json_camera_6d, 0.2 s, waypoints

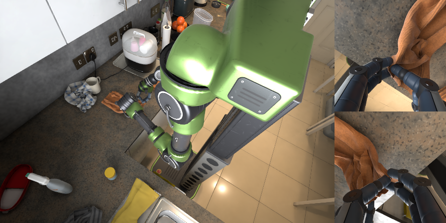R -154 -71 1090, -22 66 72, 96 4 26, 0, tips 0 -7 144, 12 4 146, -12 -4 144. L -213 -5 1045, -6 46 89, -10 -89 45, 0, tips 0 9 144, 12 -3 146, -12 -4 146. Base. Camera 1903, 9 -54 -84
{"right": {"position": [-0.154, -0.071, 1.090], "rotation": [-0.142, -0.751, 0.645, 0.965, 0.041, 0.259], "gripper": 0.000, "thumb": [0.000, -0.007, 0.144], "index": [0.012, 0.004, 0.146], "middle": [-0.012, -0.004, 0.144]}, "left": {"position": [-0.213, -0.005, 1.045], "rotation": [-0.993, 0.065, -0.098, -0.102, -0.885, 0.454], "gripper": 0.000, "thumb": [0.000, 0.009, 0.144], "index": [0.012, -0.003, 0.146], "middle": [-0.012, -0.004, 0.146]}, "base": [0.000, 0.000, 0.000]}

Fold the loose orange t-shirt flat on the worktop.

{"right": {"position": [-0.186, -0.109, 1.069], "rotation": [-0.110, -0.778, 0.618, 0.966, 0.062, 0.250], "gripper": 0.000, "thumb": [0.000, 0.017, 0.128], "index": [0.012, -0.018, 0.134], "middle": [-0.012, -0.021, 0.134]}, "left": {"position": [-0.240, -0.042, 1.024], "rotation": [-0.974, 0.169, -0.149, -0.216, -0.892, 0.398], "gripper": 0.000, "thumb": [0.000, -0.017, 0.129], "index": [0.012, 0.018, 0.134], "middle": [-0.012, 0.018, 0.134]}, "base": [0.000, 0.001, 0.000]}
